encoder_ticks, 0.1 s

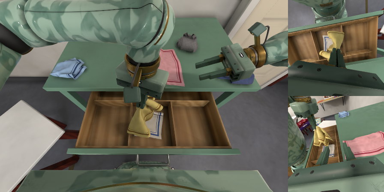R joints 86 75 -77 112 -51 64 -95, 475 -196 904, -1 91 -41, 100 0 -1, 43. L joints 108 13 -82 117 146 -119 122, 356 9 892, -18 4 -98, 39 92 -3, 2. Torso joints 173. Base. Head 0 60. Camera 212 0 1186, 50 0 -87, 0 -100 0
3032,2898,1167,3323,1464,2777,966,43,3282,2199,1113,3377,3709,699,3434,2,173,0,0,2048,2049,2731

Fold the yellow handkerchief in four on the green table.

3022,2886,1168,3327,1475,2755,970,43,3327,2223,1146,3376,3729,664,3377,0,174,0,0,2048,2049,2730
